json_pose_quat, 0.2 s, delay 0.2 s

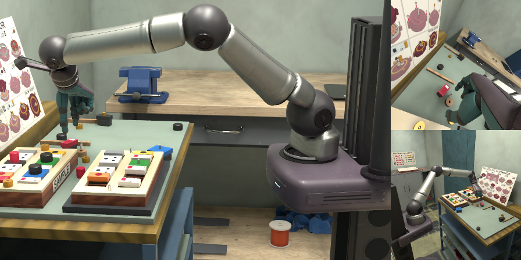R 638 -151 103, 4 -2 -100, -32 -95 0, 33, tips 16 14 124, 15 80 126, 7 43 74, -10 40 66, -22 39 59. Base. Camera 510 1387 547, -12 -95 -29, -99 12 0
{"arm": {"position": [0.638, -0.151, 0.103], "rotation": [0.005, 0.987, -0.160, 0.020], "gripper": 0.033, "thumb": [0.016, 0.014, 0.124], "index": [0.015, 0.080, 0.126], "middle": [0.007, 0.043, 0.074], "ring": [-0.010, 0.040, 0.066], "little": [-0.022, 0.039, 0.059]}, "base": [0.000, 0.000, 0.000]}

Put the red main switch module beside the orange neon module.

{"arm": {"position": [0.649, -0.194, 0.072], "rotation": [0.001, 0.959, -0.285, 0.000], "thumb": [0.015, 0.014, 0.124], "index": [0.015, 0.079, 0.126], "little": [-0.021, 0.039, 0.058]}}
